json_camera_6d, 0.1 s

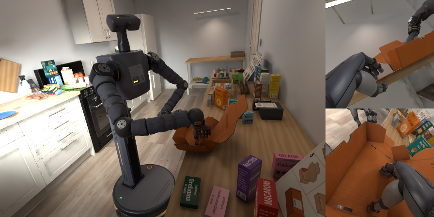R 192 170 928, 12 91 39, 40 -40 82, 89, tips 15 -5 124, 21 99 125, 4 99 125, -13 99 122, -28 99 105. L 144 87 1168, 68 56 -48, -26 78 57, 28, tips 15 -25 125, 21 -68 125, 4 -69 125, -13 -69 122, -27 -71 109. Base. Camera 1401, -10 -92 -38
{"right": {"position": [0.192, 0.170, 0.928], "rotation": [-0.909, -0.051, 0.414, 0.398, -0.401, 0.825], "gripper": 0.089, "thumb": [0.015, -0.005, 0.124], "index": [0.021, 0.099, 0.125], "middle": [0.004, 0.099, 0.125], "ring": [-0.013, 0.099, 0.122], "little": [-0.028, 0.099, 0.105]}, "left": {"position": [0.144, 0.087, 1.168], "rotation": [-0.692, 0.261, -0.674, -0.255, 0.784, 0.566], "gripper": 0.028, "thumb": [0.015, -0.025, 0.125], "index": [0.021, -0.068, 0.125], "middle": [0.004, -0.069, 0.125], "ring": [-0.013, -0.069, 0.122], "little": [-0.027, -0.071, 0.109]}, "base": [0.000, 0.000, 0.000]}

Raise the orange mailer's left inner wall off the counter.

{"right": {"position": [0.191, 0.181, 0.932], "rotation": [-0.910, -0.064, 0.409, 0.399, -0.400, 0.825], "gripper": 0.074, "thumb": [0.015, 0.003, 0.126], "index": [0.021, 0.099, 0.125], "middle": [0.004, 0.096, 0.126], "ring": [-0.013, 0.099, 0.122], "little": [-0.028, 0.099, 0.105]}, "left": {"position": [0.143, 0.109, 1.191], "rotation": [-0.682, 0.311, -0.662, -0.117, 0.847, 0.518], "gripper": 0.031, "thumb": [0.015, -0.024, 0.125], "index": [0.021, -0.069, 0.125], "middle": [0.004, -0.069, 0.125], "ring": [-0.013, -0.071, 0.122], "little": [-0.027, -0.072, 0.109]}, "base": [0.000, 0.000, -0.001]}
